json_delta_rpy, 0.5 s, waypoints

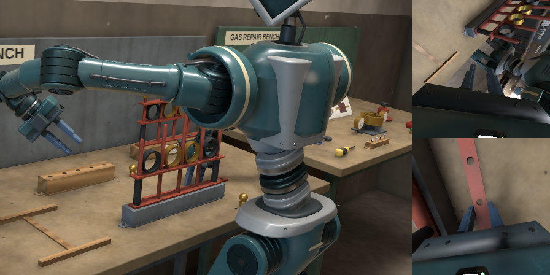R 415 -159 14, 1 24 -97, 100 -3 0, 30. L 387 339 239, -52 -58 -62, -39 -49 78, 26. Base. Camera -728 1134 700, 62 -73 -29, -73 -67 12

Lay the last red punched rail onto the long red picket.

{"right": {"position": {"x": 11.1, "y": 16.8, "z": 50.4}, "grip": 0.00}, "left": {"rotation": {"roll": 0.1, "pitch": 0.0, "yaw": 0.0}}, "base": {"forward": -0.1, "left": -0.2, "turn_left": 0.0}}
